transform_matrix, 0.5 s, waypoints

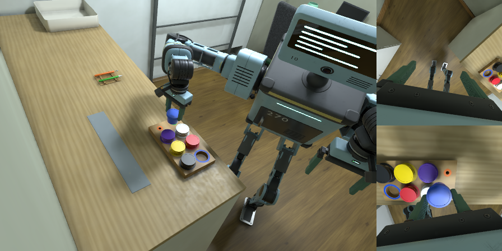R 344 -434 121, 0 -1 -100, -27 -96 1, 56. L 487 112 282, 0 0 -100, 0 -100 0, 110. Base. Camera 1032 -152 791, -68 -21 -70, -44 89 16
right matrix: 0.964 -0.266 0.005 0.344 -0.266 -0.964 -0.008 -0.434 0.007 0.006 -1.000 0.121; gripper: 0.056
left matrix: 1.000 0.001 0.000 0.487 0.001 -1.000 -0.002 0.112 0.000 0.002 -1.000 0.282; gripper: 0.110
base: 0.000 0.000 0.000

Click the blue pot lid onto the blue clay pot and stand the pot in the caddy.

right matrix: 0.959 0.284 0.006 0.413 0.284 -0.959 -0.009 -0.258 0.004 0.010 -1.000 0.112; gripper: 0.044
left matrix: 1.000 0.001 0.000 0.486 0.001 -1.000 -0.003 0.112 0.000 0.003 -1.000 0.282
